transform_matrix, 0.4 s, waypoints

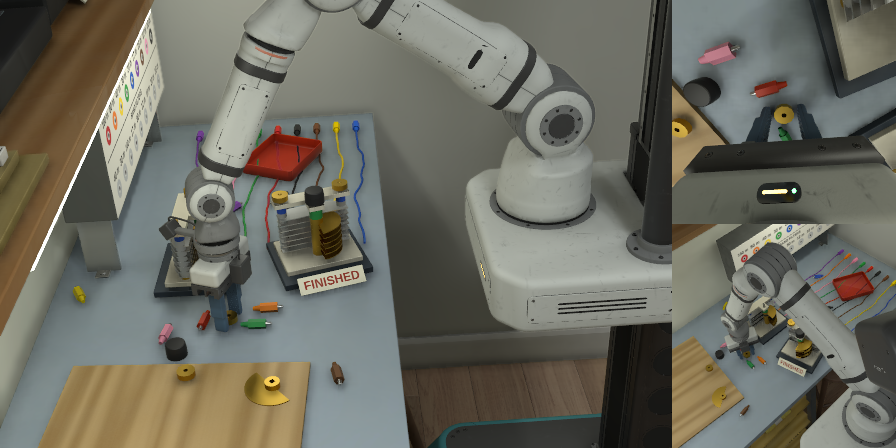R 570 72 14, 0 0 -100, -39 -92 0, 37. Base. Camera 374 1312 924, 1 -85 -52, -100 3 -6
matrix: 0.921 -0.389 -0.001 0.570 -0.389 -0.921 -0.003 0.072 0.001 0.003 -1.000 0.014; gripper: 0.037
base: 0.000 0.000 0.000

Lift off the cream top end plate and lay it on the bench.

matrix: 0.921 -0.389 -0.001 0.570 -0.389 -0.921 -0.004 0.071 0.001 0.004 -1.000 0.024; gripper: 0.038
